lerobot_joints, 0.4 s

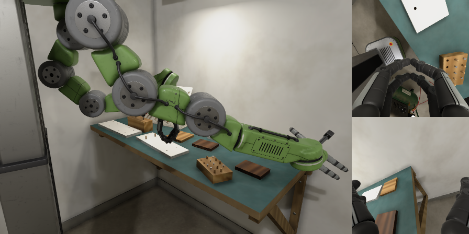R joints 26 26 33 15 94 -55 39, 767 -336 157, 87 37 -32, 20 -87 -45, 126, tips 18 -101 127, 18 102 129, -18 102 129, -18 -102 129. L joints -24 -33 67 79 118 150 -59, 383 64 142, 0 0 -100, 94 -35 0, 0, tips 18 6 146, 18 -6 146, -18 -6 146, -18 6 146. Torso joints 738. Base. Camera -33 -743 503, 47 84 -28, 87 -49 0
{"right_j1.pos": 26.3, "right_j2.pos": 25.7, "right_j3.pos": 33.2, "right_j4.pos": 15.4, "right_j5.pos": 93.5, "right_j6.pos": -54.7, "right_j7.pos": 38.6, "right_grip.pos": 100, "right_thumb_x.pos": 18.4, "right_thumb_y.pos": -101.0, "right_thumb_z.pos": 127.0, "right_index_x.pos": 18.4, "right_index_y.pos": 102.3, "right_index_z.pos": 128.8, "right_middle_x.pos": -18.4, "right_middle_y.pos": 102.3, "right_middle_z.pos": 128.8, "right_ring_x.pos": -18.4, "right_ring_y.pos": -102.3, "right_ring_z.pos": 128.8, "left_j1.pos": -23.8, "left_j2.pos": -32.5, "left_j3.pos": 67.2, "left_j4.pos": 79.0, "left_j5.pos": 117.8, "left_j6.pos": 150.4, "left_j7.pos": -58.9, "left_grip.pos": 0, "left_thumb_x.pos": 18.4, "left_thumb_y.pos": 6.5, "left_thumb_z.pos": 145.9, "left_index_x.pos": 18.4, "left_index_y.pos": -6.4, "left_index_z.pos": 146.3, "left_middle_x.pos": -18.4, "left_middle_y.pos": -6.4, "left_middle_z.pos": 146.3, "left_ring_x.pos": -18.4, "left_ring_y.pos": 6.3, "left_ring_z.pos": 146.3, "t1.pos": 737.7, "forward.pos": 0.0, "left.pos": 0.0, "turn_left.pos": 0.0}

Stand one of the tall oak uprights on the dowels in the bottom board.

{"right_j1.pos": 25.8, "right_j2.pos": 25.1, "right_j3.pos": 34.0, "right_j4.pos": 15.5, "right_j5.pos": 92.9, "right_j6.pos": -54.1, "right_j7.pos": 38.8, "right_grip.pos": 100, "right_thumb_x.pos": 18.4, "right_thumb_y.pos": -101.3, "right_thumb_z.pos": 126.7, "right_index_x.pos": 18.4, "right_index_y.pos": 102.5, "right_index_z.pos": 128.6, "right_middle_x.pos": -18.4, "right_middle_y.pos": 102.5, "right_middle_z.pos": 128.6, "right_ring_x.pos": -18.4, "right_ring_y.pos": -102.5, "right_ring_z.pos": 128.6, "left_j1.pos": -22.9, "left_j2.pos": -32.7, "left_j3.pos": 67.1, "left_j4.pos": 79.3, "left_j5.pos": 118.4, "left_j6.pos": 150.1, "left_j7.pos": -59.5, "left_grip.pos": 0, "left_thumb_x.pos": 18.4, "left_thumb_y.pos": 3.9, "left_thumb_z.pos": 144.4, "left_index_x.pos": 18.4, "left_index_y.pos": -2.6, "left_index_z.pos": 144.7, "left_middle_x.pos": -18.4, "left_middle_y.pos": -3.4, "left_middle_z.pos": 144.3, "left_ring_x.pos": -18.4, "left_ring_y.pos": 3.3, "left_ring_z.pos": 144.3, "t1.pos": 737.7, "forward.pos": 7.5, "left.pos": 43.6, "turn_left.pos": 1.7}
